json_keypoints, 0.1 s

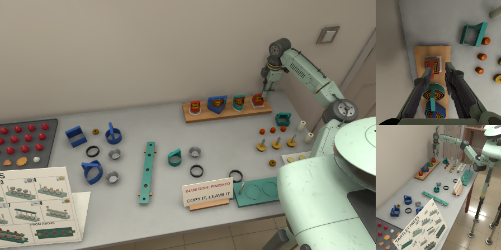R 807 -100 127, 0 0 -100, -100 3 0, 30. Base. Camera -61 455 969, 64 -12 -76, -17 -99 1
{"arm": {"points": [806.9, -100.3, 246.8, 832.0, -100.6, 126.8, 782.1, -99.1, 126.8]}, "base": [0.0, 0.0, 0.000]}

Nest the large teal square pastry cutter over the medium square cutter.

{"arm": {"points": [763.2, -130.5, 250.8, 788.3, -132.4, 130.8, 738.6, -127.9, 130.8]}, "base": [0.0, 0.2, 0.000]}
